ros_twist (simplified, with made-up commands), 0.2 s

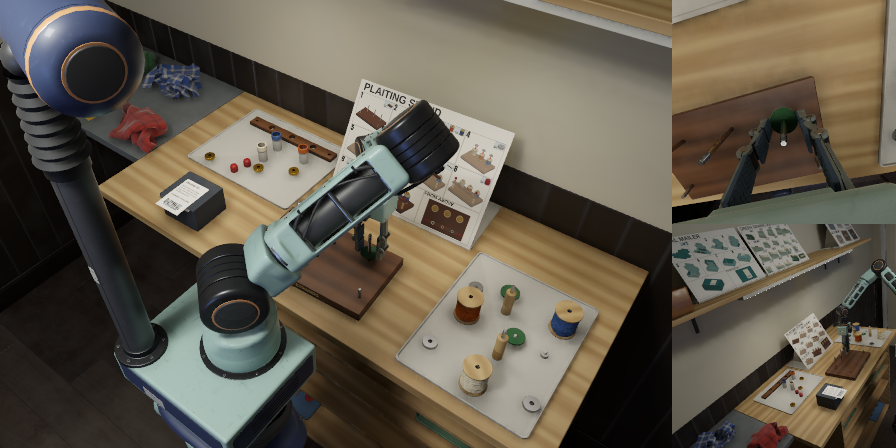R 460 28 75, 0 0 -100, 5 -100 0, 43. Base. Camera -345 -496 1103, 56 43 -71, 60 -80 -1

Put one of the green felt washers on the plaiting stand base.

twist: {linear: {x: -0.004, y: -0.001, z: -0.081}, angular: {x: 0.00, y: 0.00, z: 0.00}}
gripper: {position: 0.039}
cmd_vel: {linear: {x: 0.000, y: 0.000}, angular: {z: 0.00}}
